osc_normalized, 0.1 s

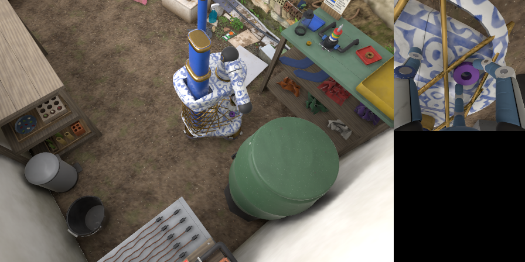R 127 -81 286, 1 0 -100, -14 -99 0, 89, tips 0 -82 147, 33 18 147, -33 18 147. Base. Camera -639 -836 2206, 20 35 -91, 88 -48 1

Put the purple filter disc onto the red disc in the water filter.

[-0.003, -0.001, 0.033, 0.000, 0.000, 0.000, -0.04, 0.000, 0.000, 0.000, 0.000, 0.000, 0.000, 0.000, 0.000, 0.000, 0.000, 0.000, 0.000]
